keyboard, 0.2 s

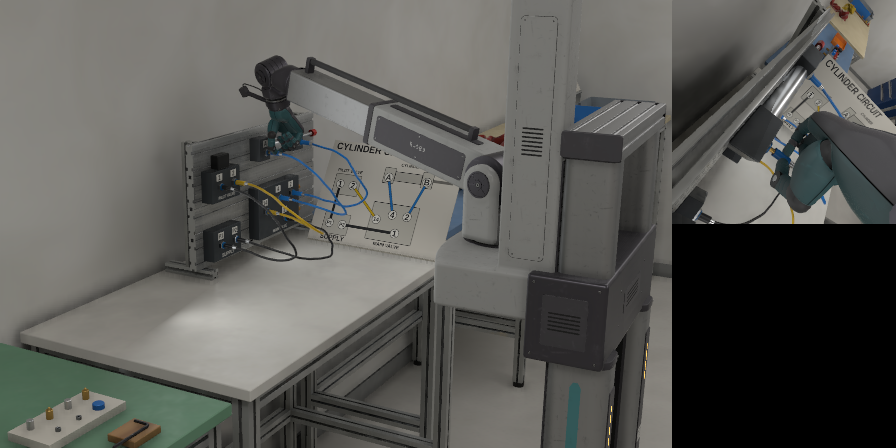R -151 532 2557, -16 94 -30, 49 34 80, 0, tips 19 38 104, 19 57 104, 7 32 70, -8 28 64, -17 31 56. Base. Camera 809, 0 27 96, 100 0 0

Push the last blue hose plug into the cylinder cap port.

> a2 r1 i2 e2 j3
